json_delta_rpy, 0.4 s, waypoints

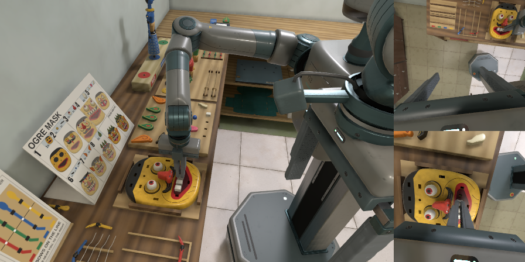R 545 21 44, 0 0 -100, -97 26 0, 6. L 377 435 468, 0 0 -100, 0 -100 0, 128. Base. Camera 564 604 795, -9 -73 -68, -99 11 2

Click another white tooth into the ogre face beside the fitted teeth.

{"right": {"position": {"x": 0.0, "y": -0.4, "z": -6.9}, "rotation": {"roll": -0.1, "pitch": 0.0, "yaw": 0.0}}, "left": {"rotation": {"roll": 0.0, "pitch": 0.1, "yaw": 0.0}}, "base": {"forward": -0.1, "left": -0.1, "turn_left": 0.0}}
